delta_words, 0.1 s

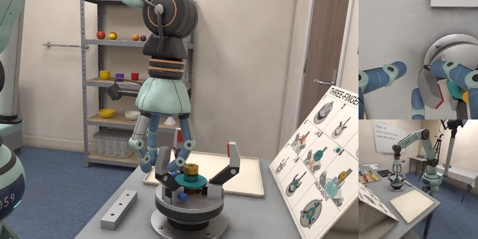R -29 211 541, -6 100 -6, 65 9 75, 34, tips 0 -25 146, 22 13 147, -22 13 146. Base. Camera 372, 1 24 97, 100 -4 0

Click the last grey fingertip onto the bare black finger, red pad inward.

R up 3 close 1t500500500i500500500m500500500
